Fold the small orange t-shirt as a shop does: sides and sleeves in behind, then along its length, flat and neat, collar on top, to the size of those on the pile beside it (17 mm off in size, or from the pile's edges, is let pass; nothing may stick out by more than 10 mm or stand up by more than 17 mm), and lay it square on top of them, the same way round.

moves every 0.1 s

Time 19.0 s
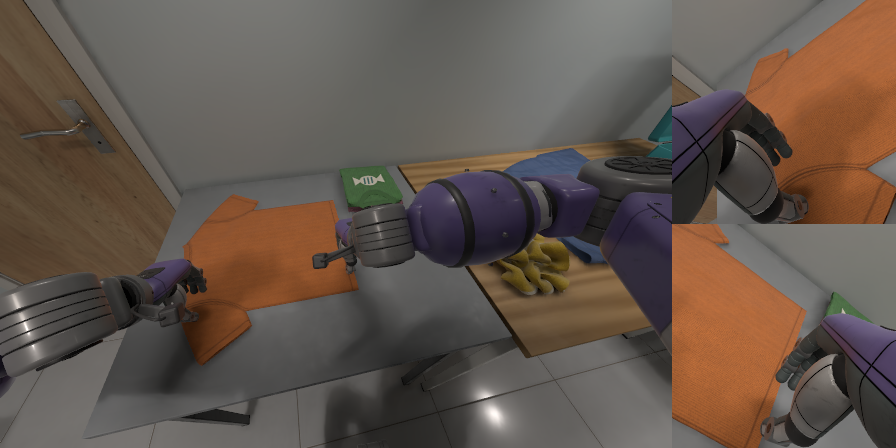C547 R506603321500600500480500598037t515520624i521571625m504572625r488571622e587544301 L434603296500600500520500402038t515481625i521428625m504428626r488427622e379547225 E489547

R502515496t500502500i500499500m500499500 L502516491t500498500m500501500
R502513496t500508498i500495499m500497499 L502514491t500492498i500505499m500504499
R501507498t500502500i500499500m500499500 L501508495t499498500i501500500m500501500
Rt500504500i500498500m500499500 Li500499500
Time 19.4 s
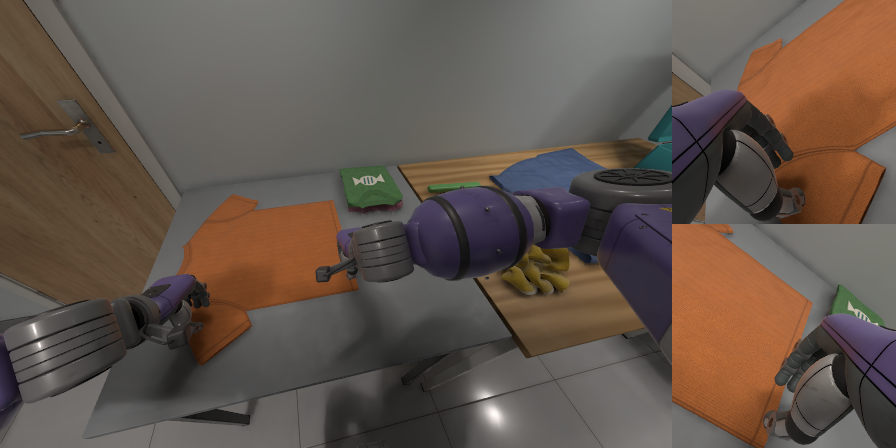C547 R507608319500600500480500598027t515526624i521568625m504569625r488570622e587547300 L434608293500600500520500402029t515475624i521432625m504431625r488429622e379548223 E489547

Rt500508498i500496499m500498499 Lm500499500
Rt500499500i500501500m499500500
R500500500m500501501 L500500500
R500502500m500501501 L500503498
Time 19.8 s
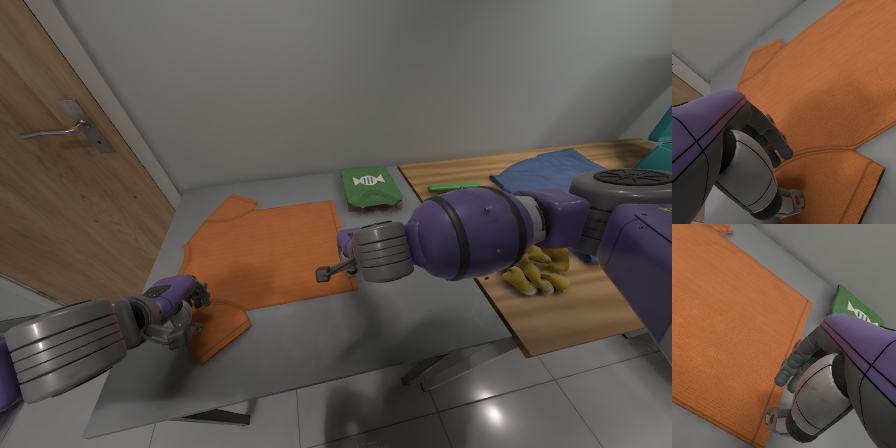C547 R507608319500600500480500598026t515527624i521568625m504569625r488570622e587547300 L434608293500600500520500402032t515477625i521430625m504430625r488429622e379549223 E489547

R500505500 L501507497
R500508499 L501509495
R500509499 L501510494
R500509499 L501510493
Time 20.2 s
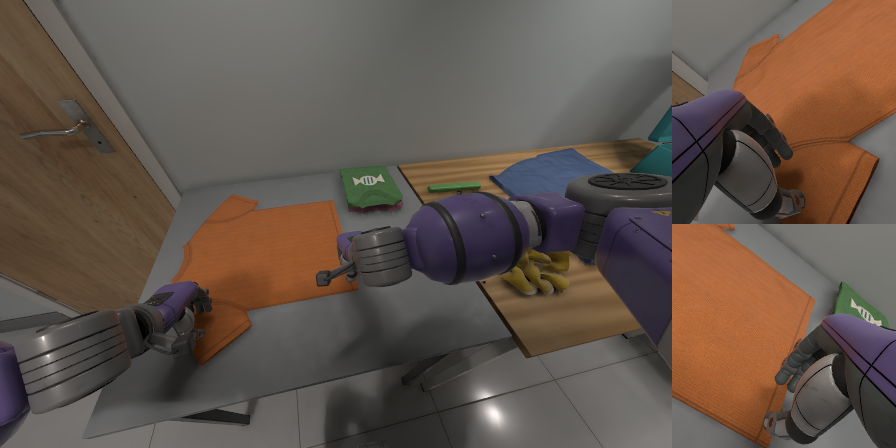C547 R507611319500600500480500598029t515525624i521569625m504569625r488570622e587549299 L435612291500600500520500402032t515477625i521430625m504430625r488429622e379550222 E489547

R500510499 L501511491
R501510498 L502511490
R501510498 L502509490
R500510499 L502508490
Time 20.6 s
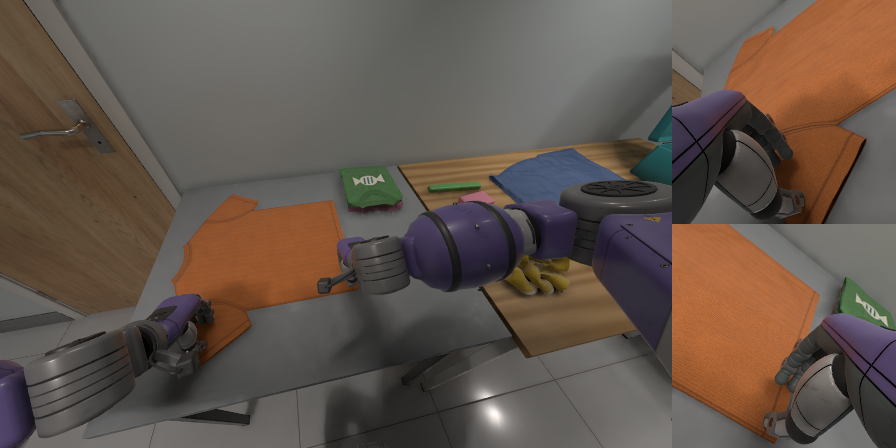C547 R507615318500600500480500598029t515525624i521569625m504569625r488570622e586551299 L435616287500600500520500402032t515477625i521430625m504430625r488429622e379551220 E489547

R500509499 L502507490
R500507499 L502506491
R500506499 L501505493
L500503496
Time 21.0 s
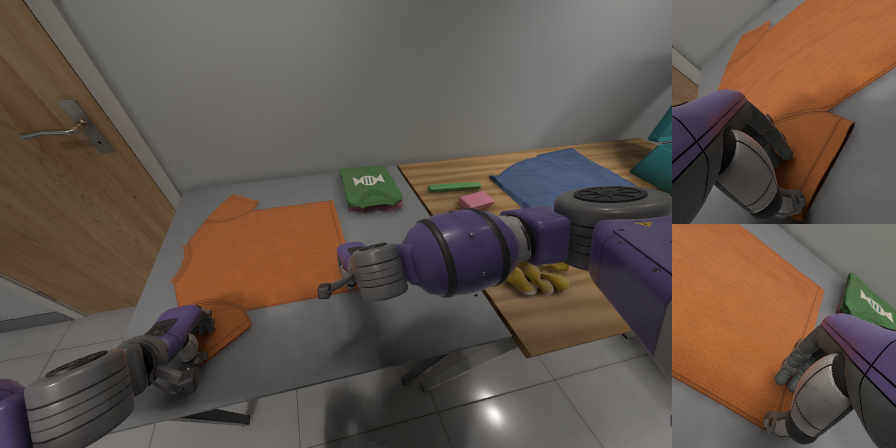C547 R507619318500600500480500598029t515525624i521569625m504569625r488570622e586553298 L436619283500600500520500402032t515477625i521430625m504430625r488429622e379551218 E489547

L500501498
hold
hold
R501502500 L500501500
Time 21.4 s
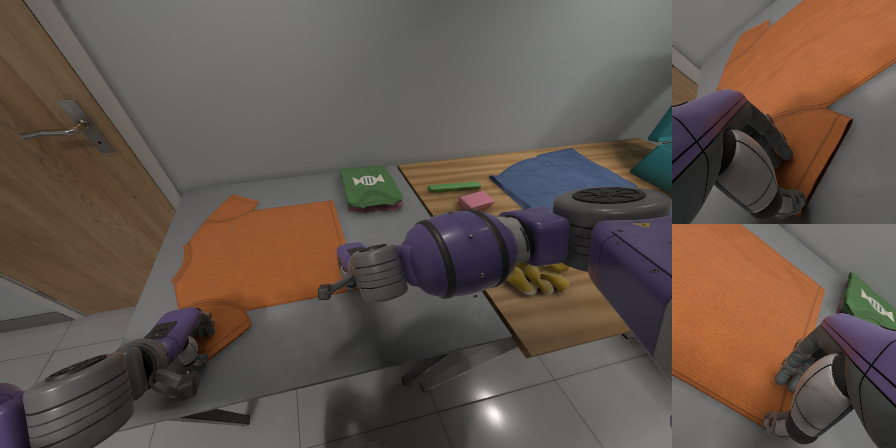C547 R507619318500600500480500598029t515525624i521569625m504569625r488570622e586553298 L436619282500600500520500402032t515477625i521430625m504430625r488429622e379551218 E489547

R501504500 L500503500
R500503500
hold
hold
hold
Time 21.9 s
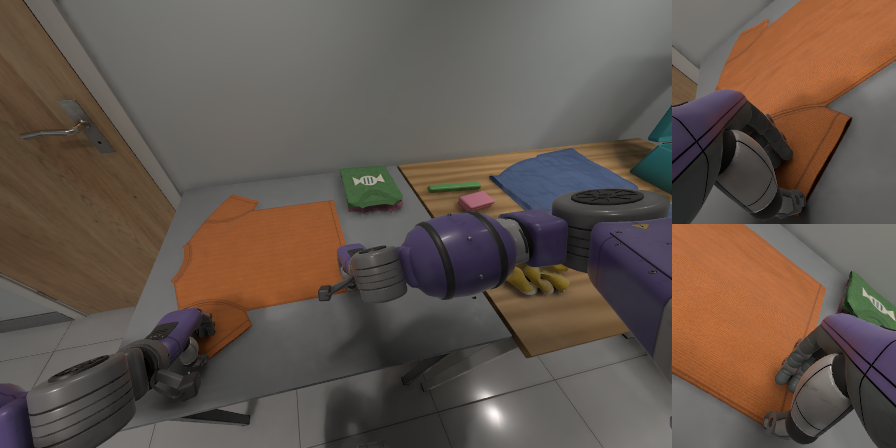C547 R507620318500600500480500598029t515525624i521569625m504569625r488570622e586554298 L436620283500600500520500402032t515477625i521430625m504430625r488429622e379551218 E489547

R500502500 L500502500
R500503500 L500503500
hold
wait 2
R500501500 L500501500
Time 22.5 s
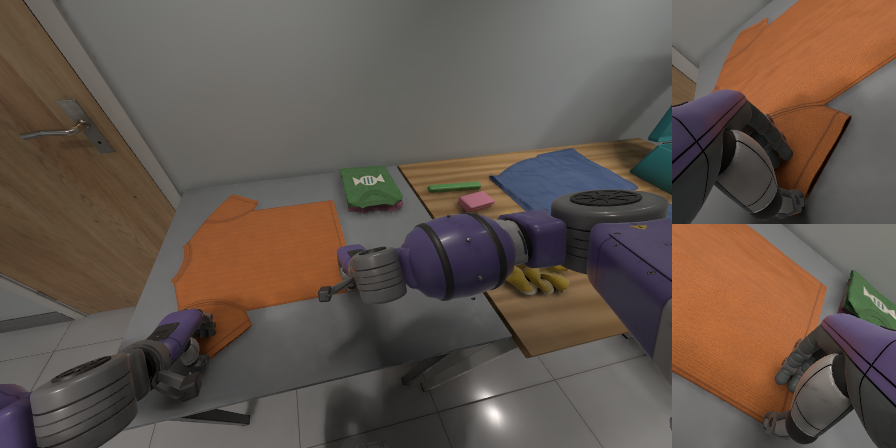C547 R507621318500600500480500598029t515525624i521569625m504569625r488570622e586554298 L436621283500600500520500402032t515477625i521430625m504430625r488429622e379552218 E489547

R500502500 L500502500
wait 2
R500501500 L500502500t501499500
R500502500 L500503500
hold
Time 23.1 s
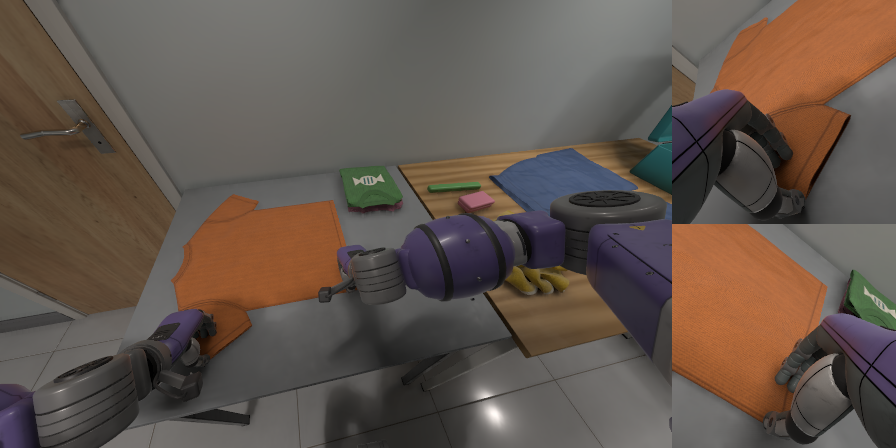C547 R507621318500600500480499598029t515525624i521569625m504569625r488570622e586554298 L436621283500600500520500402032t515477624i521430625m504430625r488429622e379552218 E489547

Ri501501500
Rm500501500
Lm499499500
R500502500
R500503500i500501501
Lm500500501
Rm500501501 Li501500501
hold
Lt502499499
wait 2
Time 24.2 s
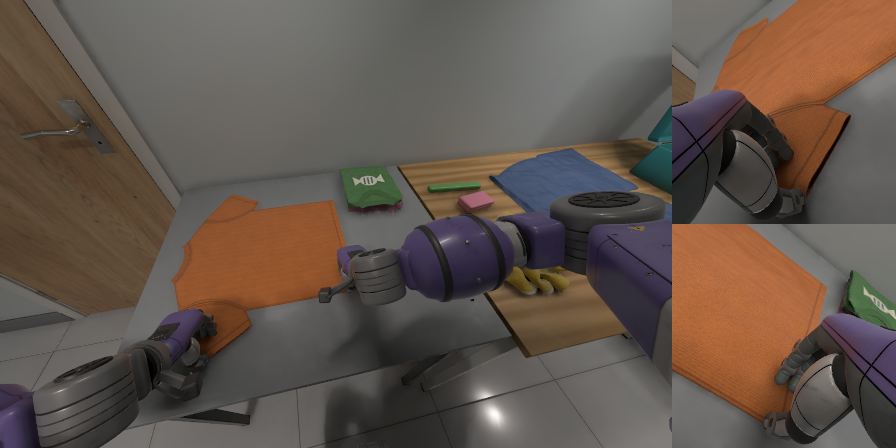C547 R507621318500600501480499598029t515525624i521568625m504569625r488570622e586555298 L436621283500600500520500402031t515476624i521430626m504430626r488429622e379552218 E489547

Ri500502500 Li500500499
Rt500501500i501500500m500499501r500498500 Lt500500501i500501500m500501500r500502500
R500503501t500504499i500497499m500499500r500494500 L500502501t499499500i500504499r500506500
R500502501t501511498i500493499m500498500 L500502502t500492499i500508499m500504499r500508500
R500502501t501519494i499489497m500495498r500496500 L499502502t501481495i499513497m500507498
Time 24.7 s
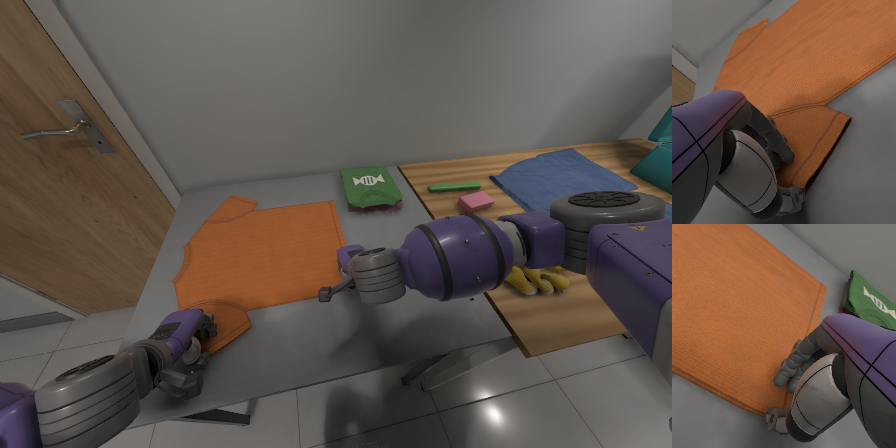C547 R507621318500600501480499598019t516532623i521564625m504567625r488564622e586554298 L436621283500600500520500402023t516472623i521435625m504433625r488436622e379552218 E489547

R500502502t502525492i499485496m500493498r500498500 L499502502t502473491i499517495m501509497r500504500
Rt502520492i499487496m500493498r500497500 L499501502t502477492i499515495m501508498r500503500
R499500502i500491497m500495499r500497500 L500500502t501488496m500506499r500504500
R499500502t501511496i500490497m500496500r500496500 L500500502t501491497i500509498r500504500
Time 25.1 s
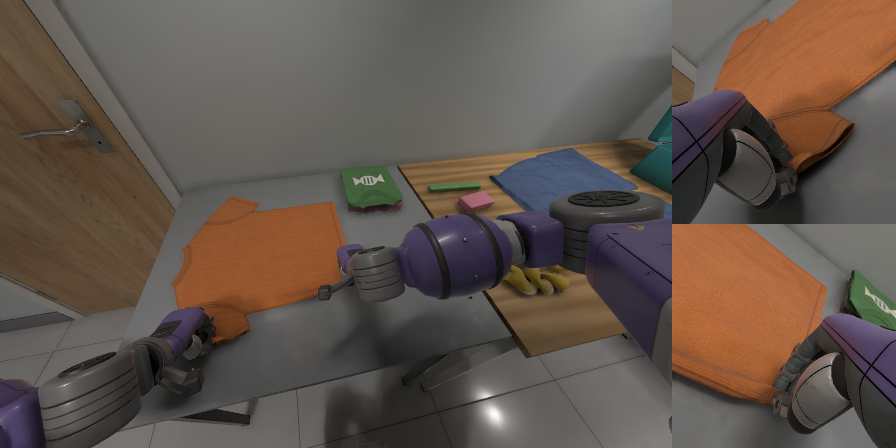C547 R507622319500600500480500598000t516544619i520558623m504560623r488561622e585554298 L436622284500600500520500402000t517457620i520442623m505442623r488439622e380553219 E489547

R499501502r500497500 L499501502m500503500r500504500
R500501502t501510496m500497500r500497500 L499501502t500493498r500504500
R500501502t501510496i500489497m500496499r500497500 L499501502t500493498r500504500
R500501503t501509497i500490497r500497500 L500501503i499509498m500501501
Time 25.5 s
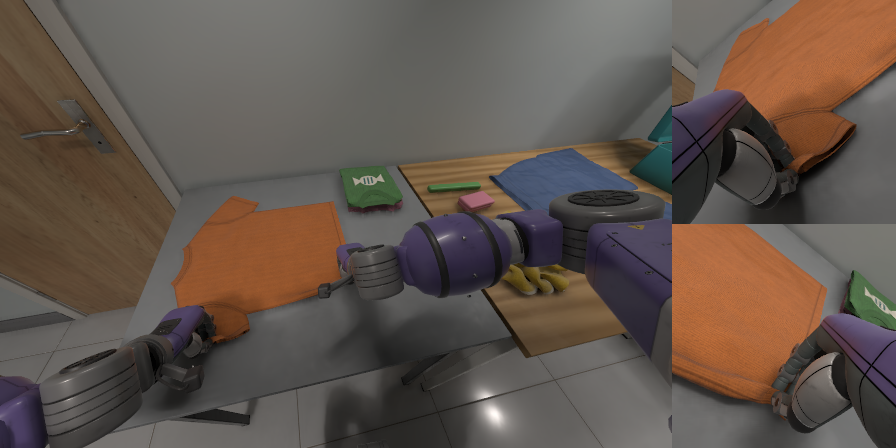C547 R507622320500600500480500598000t517544620i521557624m504557623r488557622e585554298 L436622285500600500520500402000t517458621i521443624m504444623r488445622e380553219 E489547

R499501503t501513495i499488496m500496499 L500501503t500491497i499510497m500502500r500502500
Rt501515494i499487495m500496499r500498500 L499501503t500489496i499511497m500503500r500502500
R500501502t501517492i499485494m500495498 Lt501485494i500513495m500504499
R500501502t502519491i499484494m500495498r500498500 L500501502t501482492i500515494m500504498r500502500
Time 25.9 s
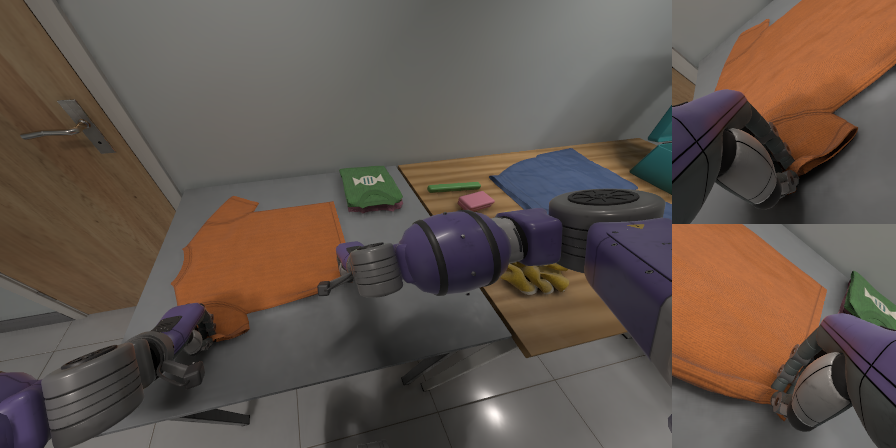C547 R507622321500600500480500598000t517544621i521557624m504556623r488555622e585554299 L436621286500600500520500402000t517459622i520444625m504446623r488447622e380553220 E489547

R499502502 L500501502t501482493m500504499
R499502502m501495498 L500502502t501484493r500502500
Rt502518492r500499500 Lt500485494i498513495m500502500
Rt502517493i500485494m500496499 Lt500487495i498513496r500502500
Rt502519491i500483493m500495498 Lt500484494i498514495m500502499
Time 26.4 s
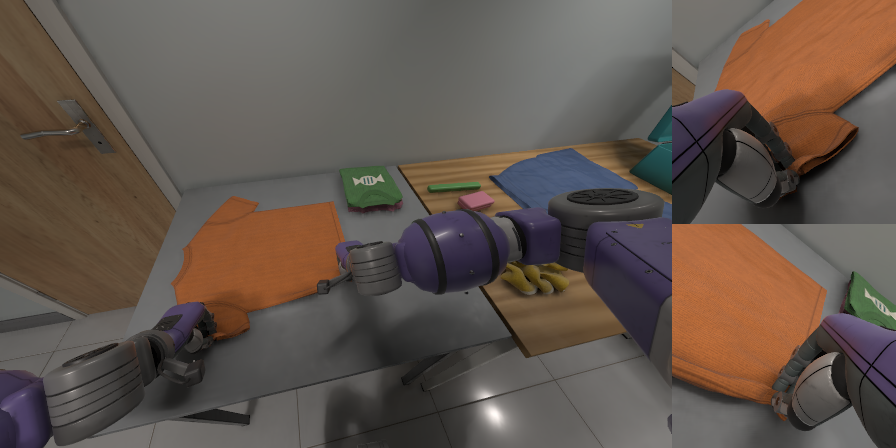C547 R506622321500600500480500598000t516544621i520557625m504555623r488553622e585554299 L436621286500600501520500402000t517459622i521444625m504448623r488450622e380553220 E489547

Rt503521490i500482493m500494498r500499500 Lt502476489i499519492m500504498
Rt503522489i500481492 Lt502474488i499520491m500505498
Rr500499500 Lr500501500
R500502500t502523488i499481492m501494497r500499500 Lt503474487i499521491m501505498
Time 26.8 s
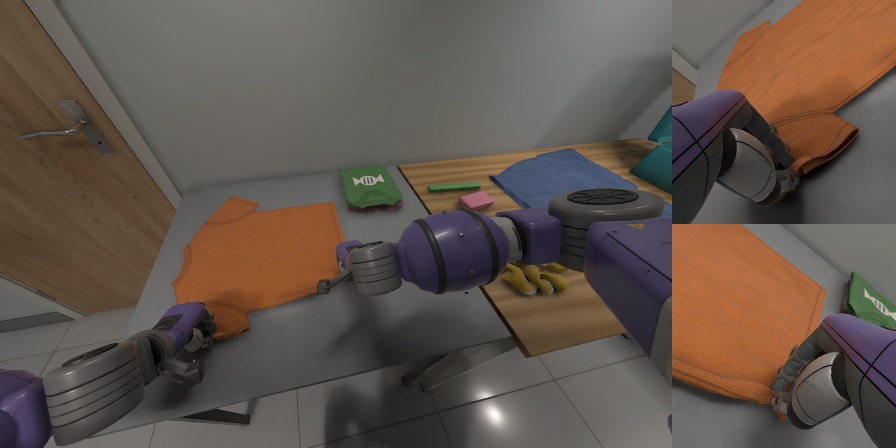C547 R506621322500600501480499598000t517544621i522556625m504554624r488552622e585554299 L435621286500600501520501402000t517459623i521444626m504450623r488451622e380553220 E489547

Ri498481492r500499500 L500502500m501505498r500502500
Rm500494497 Lt502474487
Rm500493497r500499500 Lt501473487
Rt503522489i493486494 Li496521491m500505498
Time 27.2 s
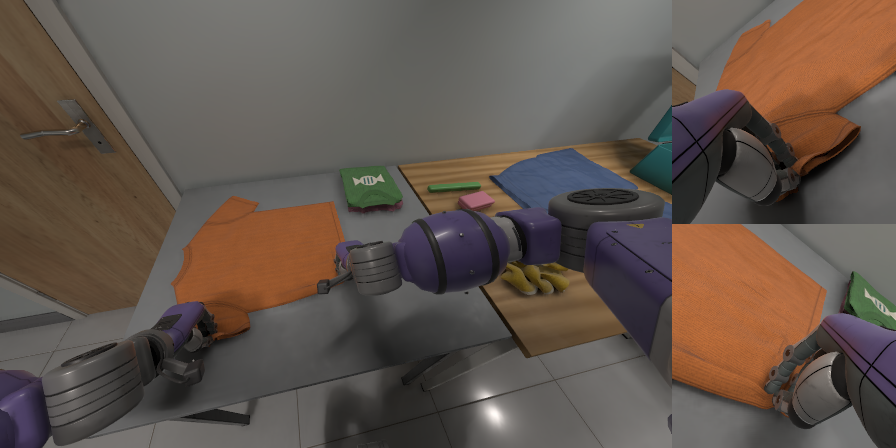C547 R506622321500600500480500598000t516546621i527551624m504554624r488551622e585554299 L435621286500600501520501402000t518459623i523445626m505450623r488452622e380553220 E489547

hold
Li496522490m500506497
Rt505522489i499483492r500499500 Lt502472486
Rm501491496 Li497522490
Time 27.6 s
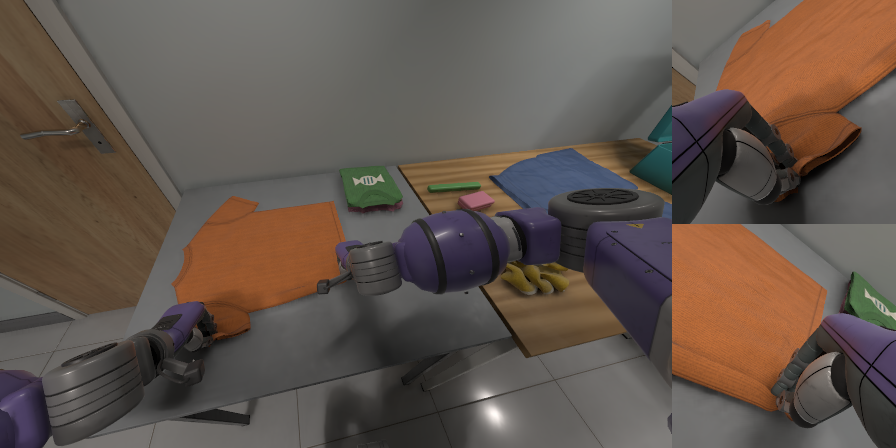C547 R506621321500600500480500598000t512546621i519553625m504555624r488551622e585554299 L435621286500600501520501402000t517459623i522445626m504451623r488453622e380553220 E489547

hold
hold
Li498523490
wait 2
Lt502471486m501506497
hold
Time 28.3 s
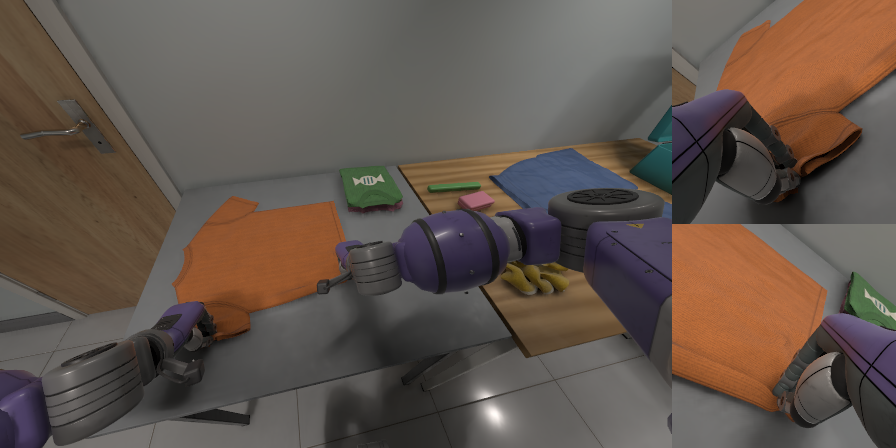C547 R506621321500600500480500598000t511547621i518554625m504556625r488550622e585554299 L435621286500600501520501402000t517459623i522445627m505451624r488453622e380553220 E489547

hold
Lt502471485
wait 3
R501499501497500499500 L501496501497500500500
R501496502494500498500 L500489502494500499500
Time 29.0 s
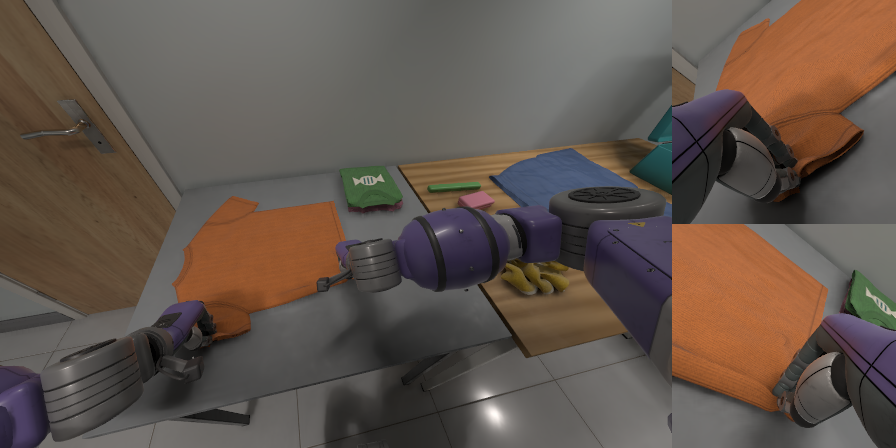C547 R506621321500600499480501598000t511547621i518554625m504556625r488550622e585553299 L435620286500600499520499402000t517459623i522445627m505450624r488453622e380553220 E489547

R500495503493500498500e498489506 L499485504493500499500
R499494502493500499500 L499483506492500498500e498491511
R499493503492500498500 L499482509491500498500e499491514
R499493505491500498500 L498480512491500498500
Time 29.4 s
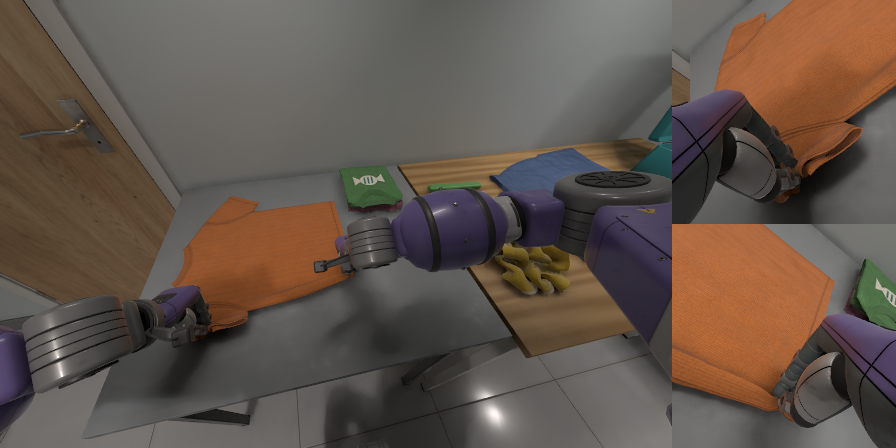C547 R506618322503599486481514597000t511547621i518554625m504556625r488550622e584549301 L435612289503599486520485403000t517459623i522445627m505450624r488453622e379549224 E489547

R499493506491500498500 L497481515491500499500
R499494506491500498500 L496482518492500499500
R498493507492500499500 L495482522492500498500
R498494508492500499500 L495484524492500498500
